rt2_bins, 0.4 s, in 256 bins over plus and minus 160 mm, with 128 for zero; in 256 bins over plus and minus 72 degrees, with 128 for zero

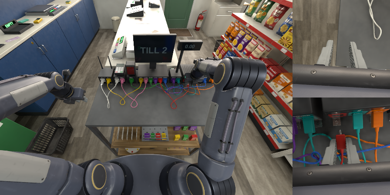R 625 -299 929, 34 1 -94, 0 -100 -1, 17. L 422 351 1010, 34 0 -94, 0 -100 0, 31. Base. Head 0 52. Camera 48 0 1506, 62 0 -79, 0 -100 0

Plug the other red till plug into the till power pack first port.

0 131 129 127 128 128 128 255 128 128 128 128 128 128 184 128 128 128 128 128
